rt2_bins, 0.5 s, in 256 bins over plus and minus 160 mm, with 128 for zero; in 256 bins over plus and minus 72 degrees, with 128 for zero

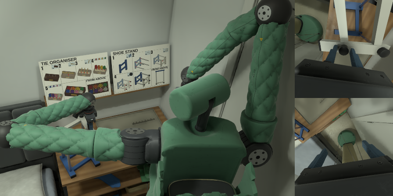R 444 -15 581, 0 0 -100, 0 -100 0, 110. L 559 507 305, -1 0 -100, 91 41 -1, 40. Base. Camera -689 285 1579, 77 -7 -64, -3 -100 7

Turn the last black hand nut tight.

0 128 128 128 128 128 128 0 128 128 127 128 127 108 255 128 128 128
